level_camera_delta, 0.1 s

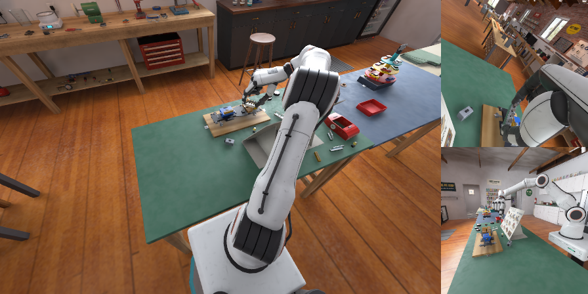R 151 517 675, -34 94 1, -94 -34 -3, 27, tips 21 34 176, 22 102 178, 9 64 89, -15 61 79, -31 60 72. Base. Camera 733, 0 79 61, 100 0 0

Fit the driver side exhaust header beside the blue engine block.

R460543525503481485485t501516496i502484496m500500500r500500500l501500500 B500500500
